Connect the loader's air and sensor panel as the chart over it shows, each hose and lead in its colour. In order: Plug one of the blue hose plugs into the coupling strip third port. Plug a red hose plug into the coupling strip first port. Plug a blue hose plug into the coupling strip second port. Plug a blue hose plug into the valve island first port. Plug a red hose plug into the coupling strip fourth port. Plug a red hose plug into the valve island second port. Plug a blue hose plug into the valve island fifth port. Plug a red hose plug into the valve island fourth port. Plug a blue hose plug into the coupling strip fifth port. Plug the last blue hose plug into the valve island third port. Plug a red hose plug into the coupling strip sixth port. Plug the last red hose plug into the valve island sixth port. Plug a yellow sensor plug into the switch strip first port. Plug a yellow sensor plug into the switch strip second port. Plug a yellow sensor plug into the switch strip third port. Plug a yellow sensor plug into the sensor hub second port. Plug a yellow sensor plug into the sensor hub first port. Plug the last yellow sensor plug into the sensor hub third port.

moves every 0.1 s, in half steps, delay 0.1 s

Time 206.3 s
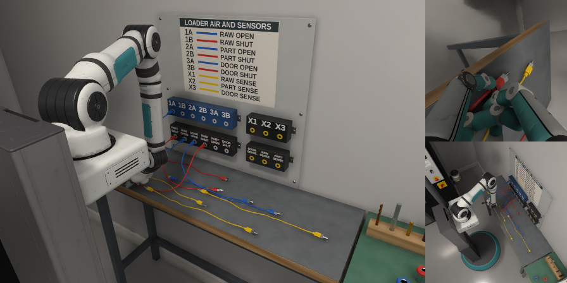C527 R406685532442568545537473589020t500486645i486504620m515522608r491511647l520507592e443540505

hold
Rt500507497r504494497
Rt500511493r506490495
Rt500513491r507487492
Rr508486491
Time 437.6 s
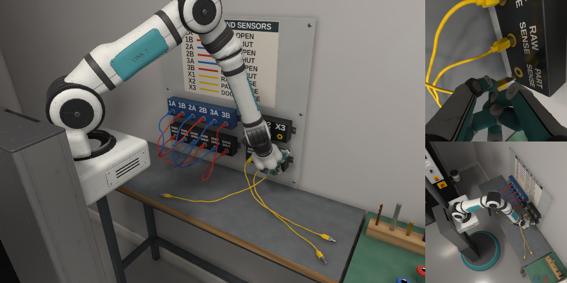C527 R548658502529584546594483471014t500492646i486504620m515522608r492506648l520507592e488514454

hold
hold
hold
hold
R500498500500490500500
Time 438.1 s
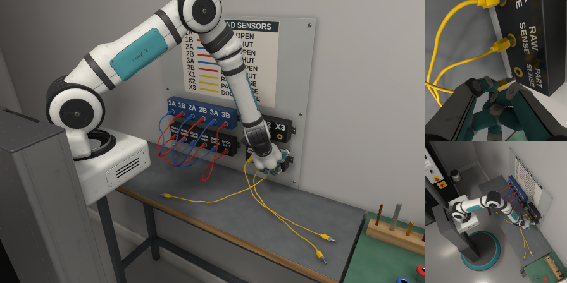C527 R548658502529584546594483471014t500492646i486504620m515522608r492506648l520507592e488514454

R502496502500482500500
R504496503502478500500
R504498501502478500500
R502498500500486500500
hold
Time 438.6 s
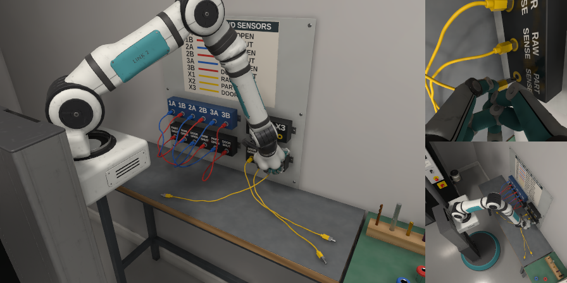C527 R549658503521584551598483487014t500493645i486504620m515522608r492506648l520507592e490516452

hold
hold
hold
hold
hold
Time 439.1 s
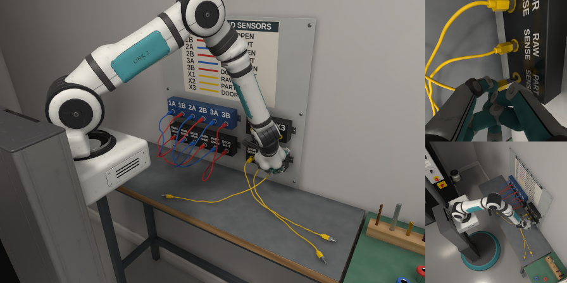C527 R548658503521584551598483488014t500492646i486504620m515522608r492506648l520507592e490516452

R498498498500498500500
R498496498498494500500
R500496502
R501498504
R501498504
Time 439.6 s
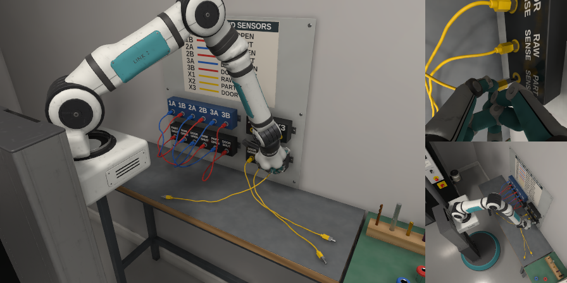C527 R549658504519584550598483491014t500492646i486504620m515522608r492506648l520507592e490516452

R502498502
R500498502
R500498502
hold
R500498500
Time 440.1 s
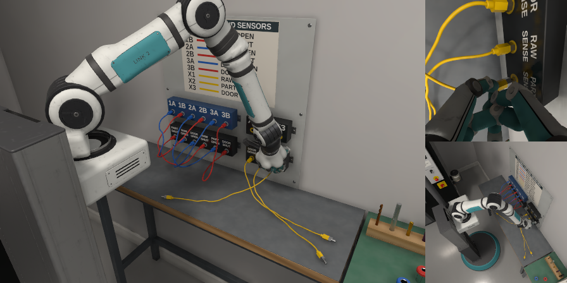C527 R549658505519584550598483491014t500493646i486504620m515522608r492506648l520507592e490517453

hold
hold
R498498500506508499500
R498498500513516496500
R498500498513518494500
R500500498511516494500
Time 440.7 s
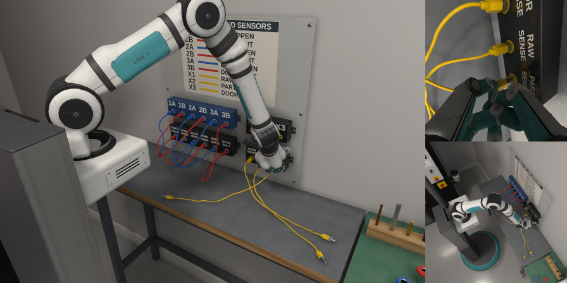C527 R549658505526580554596482481013t500492646i486504620m515522608r492506648l520507592e491517453

R500498498507510495500
hold
R500498500
hold
hold
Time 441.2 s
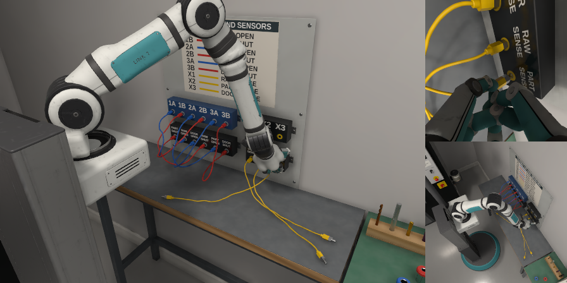C527 R549658504530578555595480476013t500491646i486504620m515522608r493505647l520507592e491517453

R505496507
R512496516
R515496520
R517496523
R517496521t500507495r506501497
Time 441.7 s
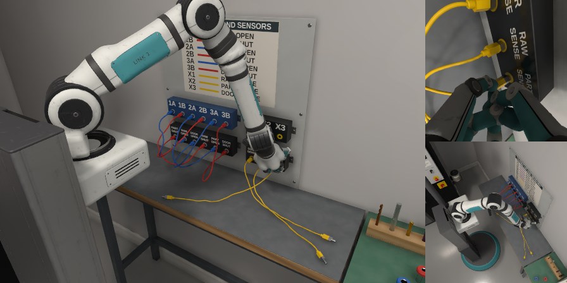C527 R550658506529579554595481476014t500491646i486504620m515522608r492504647l520507592e491518454

R515496520t500508495r510505497
Rt500509494r512505497
R510498512t500511493r514501495
R507498505t500513492r516498493
R502498498t500514490r518496492
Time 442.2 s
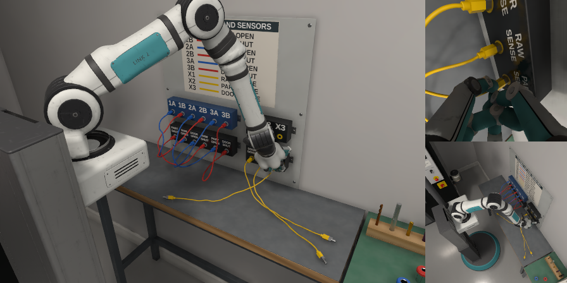C527 R551658507530578554595481476014t500493645i486504620m515522608r492507647l520507592e490518454

R502498498502500498500
R504496501
hold
hold
Rt500492501r498502500
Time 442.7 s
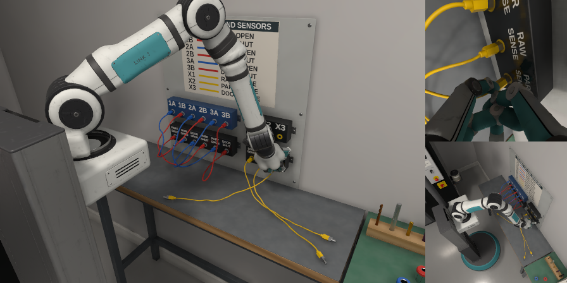C527 R550658506530578555595481475013t500494643i486504620m515522608r495509647l520507592e491518454

Rt500486503r495504500
Rt500486503r494506501
Rt500491501r496504501
Rt500503497r499500500
Rt500508495r501498500
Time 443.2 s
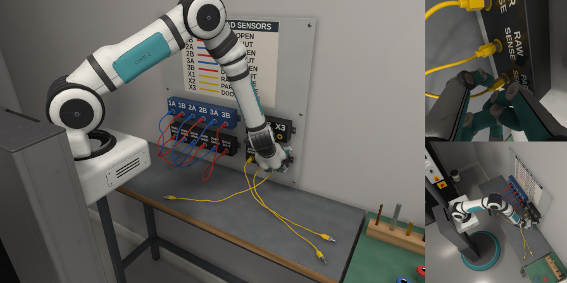C527 R551658507530578555595481476027t500480645i486504620m515522608r490514647l520507592e491518454

Rt500510495
Rt500506496r501499500
hold
Rt500501499
Rt500501499
hold
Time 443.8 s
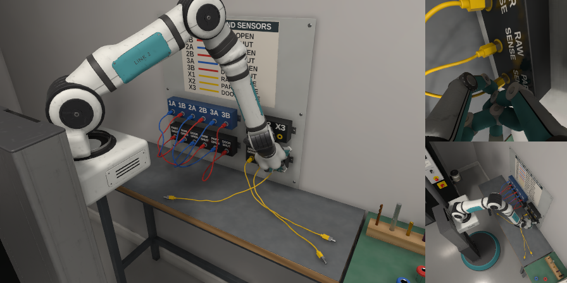C527 R551658507530578555595481476018t500491638i486504620m515522608r491512647l520507592e491518454

R498496498
R495490495
R490480488t500500501
R479470475500494500500
R466466459500486500500t500499501
R452468444502476500500
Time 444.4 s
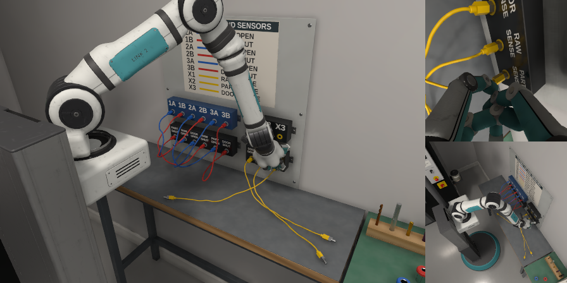C527 R545651500526578557597480483018t500491639i486504620m515522608r491512647l520507592e488511449

R441474437502468500500t500499501
R437480436502464500500
R434488442502462500500
R434500456502462500500t500499501
R433510472502462500500
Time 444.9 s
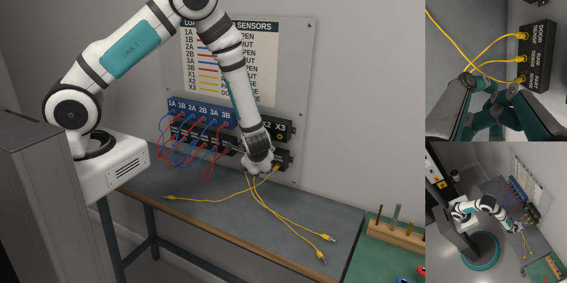C527 R530648486508577564597480512018t500490641i486504620m515522608r491512647l520507592e488505438

R434518482504462501500t500499502
R435520488504462501500t500499502
R437520491504462501500t500499502
R436522493504462503500t500498502
R434522492504462503500
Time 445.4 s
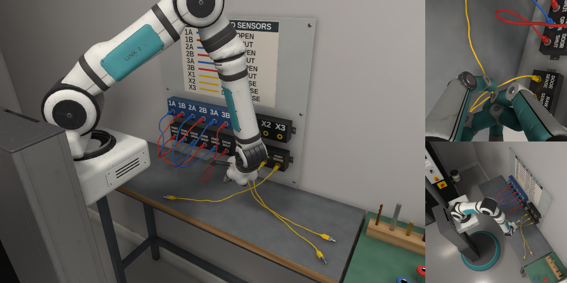C527 R511653483484574565587479545020t500488644i486504620m515522608r491512647l520507592e491510436

R435522490504462503500t500498501
R437520491504462501500
R436522493502464500500
R436522495502464502500
R436522495504462503500
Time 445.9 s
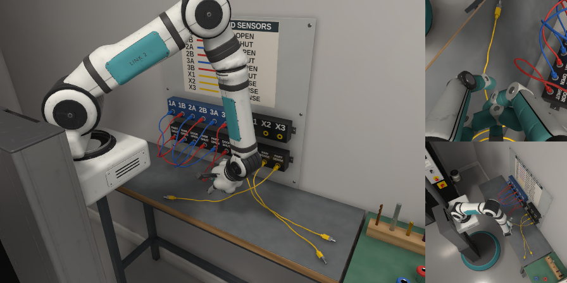C527 R493660481461572557566478572021t500486645i486504620m515522608r491512647l520507592e494516439

R438522497504462503500
R437524505501462504500
R440526522502462502500
R444532538502464502500
R446534551500464502500
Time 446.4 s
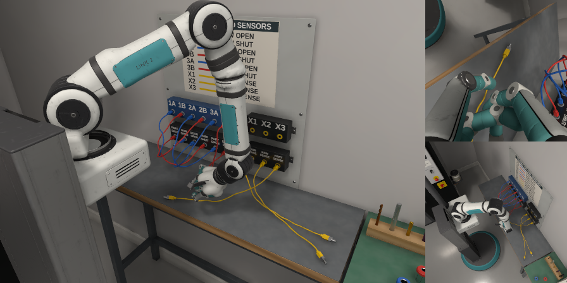C527 R476668485441569541536478590021t500486645i486504620m515522608r491512647l520507592e495524452

R449534557500464502500
R449534557502464502500
R454532552502468500500
R466522537502478500500
R479512521502486500500
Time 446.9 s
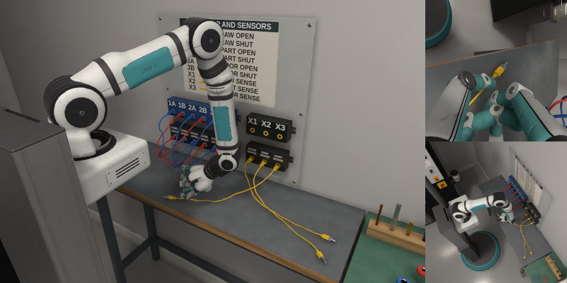C527 R463677499430568521507478597021t500486645i486504620m515522608r491512647l520507592e488534472

R491504509
hold
R500498498500500500500
hold
hold
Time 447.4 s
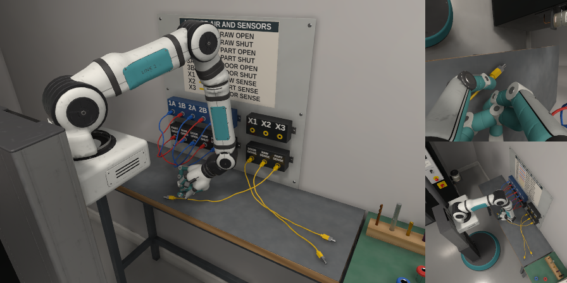C527 R462677500429568519504477597021t500486645i486504620m515522608r491512647l520507592e487535473

R492508501502502500500
R481518503
R477522505504502499500
R481520505
R488512500502502498500
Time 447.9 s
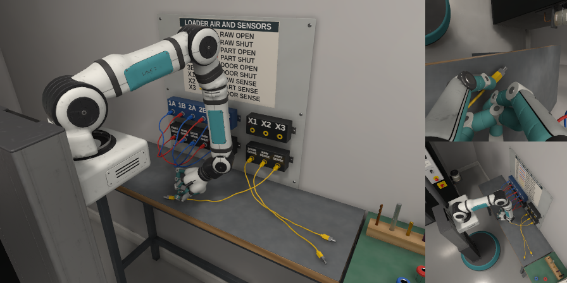C527 R458682501430568522506475597021t500486645i486504620m515522608r491512647l520507592e487539476

R496502499
hold
hold
R494506499
R490512501
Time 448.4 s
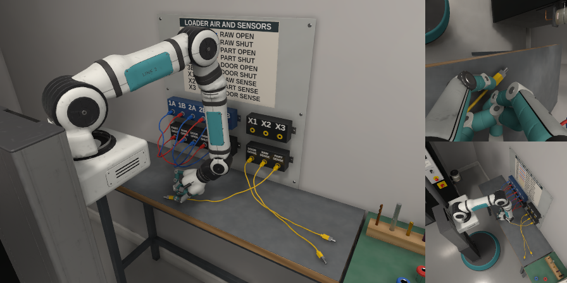C527 R457683501430568522506475597021t500486645i486504620m515522608r491512647l520507592e487540476

R490510501
R494506501
R496502499
hold
hold
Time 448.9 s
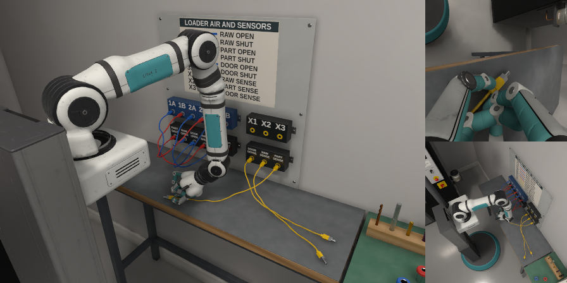C527 R455685502430568522506475597021t500486645i486504620m515522608r491512647l520507592e486542477

hold
Rt500508500r505493498
hold
Rt500507500
Rt500510497r505492497
Rt500515492r505491497
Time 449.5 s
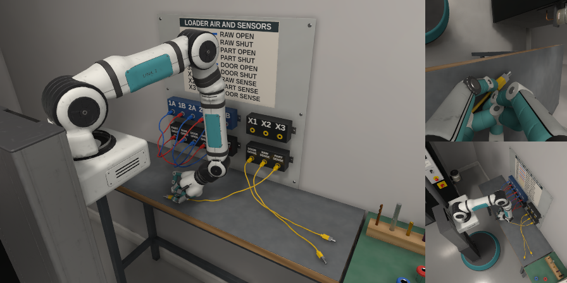C527 R455685502430568522506475597015t500492646i486504620m515522608r494509647l520507592e486541477

Rt500517489r505490496
Rt500512492r506485492
Rt500505495r505483490
Rt500500498r504482490
hold
